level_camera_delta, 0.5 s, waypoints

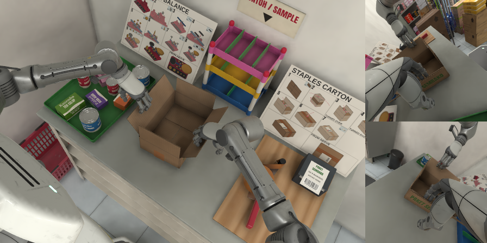R 159 1033 501, 6 100 -3, -84 6 55, 62, tips 12 13 134, 25 90 135, 6 91 136, -12 90 131. L -123 1031 673, -5 100 4, -87 -6 49, 62, tips 12 -13 134, 25 -90 135, 6 -91 135, -11 -89 131. Base. Camera 2024, 6 86 51, 100 -6 0

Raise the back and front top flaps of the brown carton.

R503457499498502500484t500500500i500497500m500494499r500500500 L499457501499498502496t500500500i500503501m501504501r500501500 B500500500
